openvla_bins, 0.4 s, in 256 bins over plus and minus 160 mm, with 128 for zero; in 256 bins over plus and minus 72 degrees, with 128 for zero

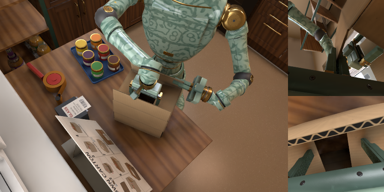R 1 11 991, -10 51 85, -92 -38 12, 110. L 138 -64 973, -92 -40 -2, -39 90 -20, 3. Base. Camera 1054, 9 -51 -86

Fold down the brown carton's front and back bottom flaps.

128 128 128 128 128 128 255 119 152 131 175 146 121 3 128 128 128
